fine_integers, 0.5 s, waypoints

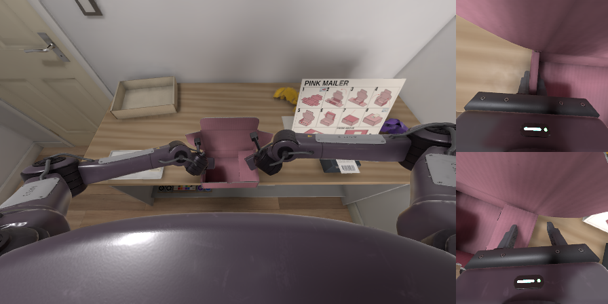R 452 -121 944, 56 2 -83, 40 -88 26, 62. L 453 112 865, 45 1 -89, 2 -100 0, 9. Base. Head 0 60. Camera 120 -1 1552, 50 0 -87, 0 -100 0
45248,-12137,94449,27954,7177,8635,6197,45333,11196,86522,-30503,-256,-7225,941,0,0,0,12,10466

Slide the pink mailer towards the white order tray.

45938,-12103,90214,29738,3156,8051,6232,45392,11282,85949,-30428,-247,-7612,0,4,-7,-1,13,10459
